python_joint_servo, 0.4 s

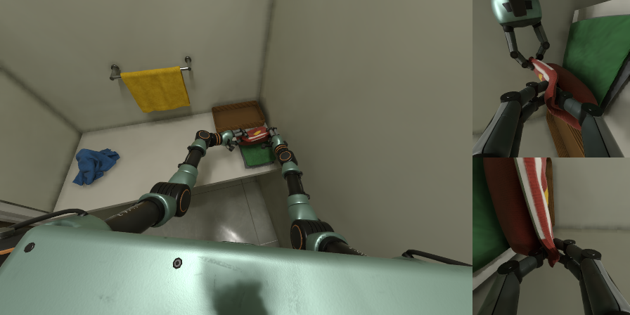R joints 16 -6 64 53 -14 -62, 714 -123 147, 92 26 -28, 27 8 96, 2, tips 0 -10 145, 12 9 147, -12 10 147. L joints 30 -4 48 68 -55 -89, 671 10 146, 47 -80 -37, -19 32 -93, 2, tips 0 9 146, 12 -10 148, -12 -10 147. Torso joints 842. Base. Head 5 57. Camera 124 6 790, 54 5 -84, 9 -100 0
right.servo_j([0.285, -0.112, 1.125, 0.917, -0.252, -1.078])
right.gripper.move(0.002)
right.move_thumb(0.000, -0.010, 0.145)
right.move_index(0.012, 0.009, 0.147)
right.move_middle(-0.012, 0.010, 0.147)
left.servo_j([0.520, -0.075, 0.845, 1.178, -0.955, -1.558])
left.gripper.move(0.002)
left.move_thumb(0.000, 0.009, 0.146)
left.move_index(0.012, -0.010, 0.148)
left.move_middle(-0.012, -0.010, 0.147)
torso.move(0.842)
base.move(0.000, 0.000, 0.000)
head.move(0.087, 0.995)

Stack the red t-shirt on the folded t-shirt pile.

right.servo_j([0.212, -0.101, 1.168, 0.870, -0.257, -1.031])
right.gripper.move(0.000)
right.move_thumb(0.000, 0.020, 0.127)
right.move_index(0.012, -0.017, 0.133)
right.move_middle(-0.012, -0.015, 0.133)
left.servo_j([0.481, -0.082, 0.822, 1.201, -0.976, -1.644])
left.gripper.move(0.000)
left.move_thumb(0.000, -0.023, 0.126)
left.move_index(0.012, 0.017, 0.133)
left.move_middle(-0.012, 0.017, 0.133)
